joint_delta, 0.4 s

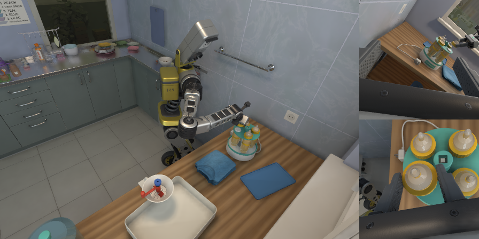R joints 95 112 -98 137 -80 48 -21, 332 -312 254, 51 43 -74, 65 -76 0, 50. L joints -20 11 66 131 -60 97 -28, 251 307 305, 62 -78 -7, -70 -60 40, 110. Torso joints 393. Base. Camera -206 -1149 988, 15 77 -62, 99 -16 3

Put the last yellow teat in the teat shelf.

R489499485500488481496490 B500500500
